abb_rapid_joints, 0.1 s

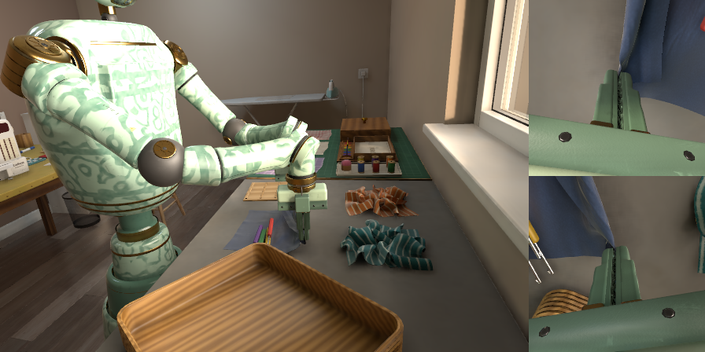R joints 57 8 -60 61 80 -108 -23, 532 -77 51, 0 0 -100, 98 18 0, 2. L joints 38 13 -41 83 75 -126 4, 474 124 45, -1 0 -100, -98 -19 1, 2. Torso joints 370. Base. Camera 670 -792 454, -28 90 -33, 96 27 -8
T_ROB_R: MoveAbsJ [56.9,7.6,-60.1,60.8,80.2,-107.6,-22.7], vmax, fine, tool0;
T_ROB_R: g_MoveTo 1.6;
T_ROB_L: MoveAbsJ [38.4,12.7,-40.9,83.4,75.4,-126.4,4.3], vmax, fine, tool0;
T_ROB_L: g_MoveTo 2.1;
Set_torso [369.9];
Set_base [0.0,0.0,0.0];

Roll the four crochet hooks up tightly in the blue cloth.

T_ROB_R: MoveAbsJ [57.5,5.1,-60.3,54.1,77.2,-102.7,-27.7], vmax, fine, tool0;
T_ROB_R: g_MoveTo 4.4;
T_ROB_L: MoveAbsJ [38.8,12.2,-41.2,79.8,72.3,-122.0,0.3], vmax, fine, tool0;
T_ROB_L: g_MoveTo 4.5;
Set_base [0.1,-0.1,0.0];
